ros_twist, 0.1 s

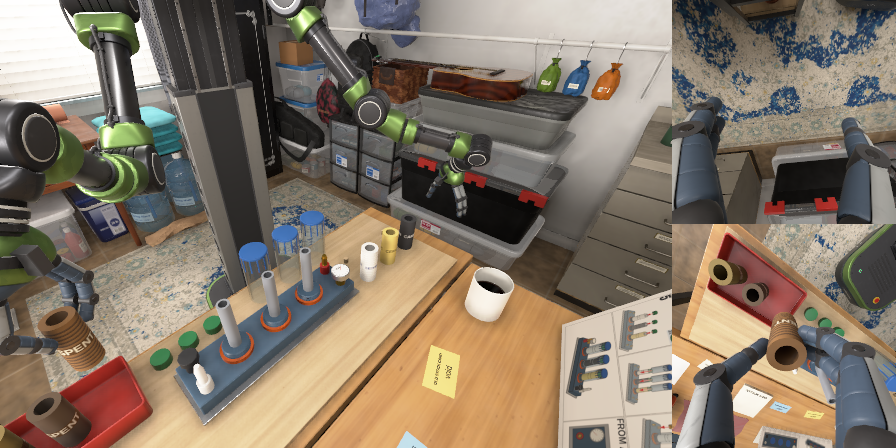R 623 -410 1052, 0 1 -100, -79 61 1, 30, tips 0 -23 145, 12 23 146, -12 24 147. L 442 593 791, 0 0 -100, -100 0 0, 126, tips 0 75 145, 12 -74 147, -12 -74 147. Base. Camera 1014 -248 1383, -68 44 -59, 55 84 -1

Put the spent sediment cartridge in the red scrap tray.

right_twist: {linear: {x: 0.001, y: -0.009, z: -0.047}, angular: {x: 0.00, y: 0.00, z: 0.00}}
right_gripper: {position: 0.015}
right_thumb: {thumb_x: 0.000, thumb_y: 0.000, thumb_z: 0.000}
right_index: {index_x: 0.000, index_y: 0.000, index_z: 0.000}
right_middle: {middle_x: 0.000, middle_y: 0.000, middle_z: 0.000}
left_twist: {linear: {x: 0.000, y: 0.000, z: 0.000}, angular: {x: 0.00, y: 0.00, z: 0.00}}
left_gripper: {position: 0.126}
left_thumb: {thumb_x: 0.000, thumb_y: 0.000, thumb_z: 0.000}
left_index: {index_x: 0.000, index_y: 0.000, index_z: 0.000}
left_middle: {middle_x: 0.000, middle_y: 0.000, middle_z: 0.000}
cmd_vel: {linear: {x: 0.000, y: 0.000}, angular: {z: 0.00}}
